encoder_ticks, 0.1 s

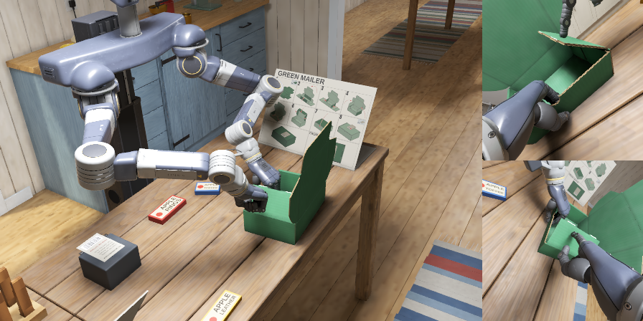R joints 40 84 -96 75 111 -63 -55, 522 -136 110, -1 -10 -100, 12 99 -10, 0, tips 38 83 86, 30 146 93, 5 40 64, -10 38 59, -21 38 54. L joints 39 59 -107 106 20 -70 78, 455 63 23, 1 -5 -100, -100 8 -1, 0, tips 16 -39 123, 21 -51 125, 5 -49 124, -13 -46 121, -28 -49 109. Torso joints 536. Base. Camera 1187 -1051 959, -51 70 -50, 82 56 -6
2508,3001,954,2907,3311,1336,1419,0,38,83,86,30,146,93,5,40,64,-10,38,59,-21,38,54,2496,2724,828,3254,2271,1252,2939,0,16,-39,123,21,-51,125,5,-49,124,-13,-46,121,-28,-49,109,536,0,0,2048

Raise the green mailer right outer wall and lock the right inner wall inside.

2502,3001,955,2903,3311,1332,1415,0,36,65,102,24,114,112,5,42,82,-10,39,76,-20,37,67,2496,2720,823,3246,2274,1257,2938,0,17,-72,105,18,-27,112,5,-44,121,-11,-42,119,-28,-49,109,536,0,0,2048
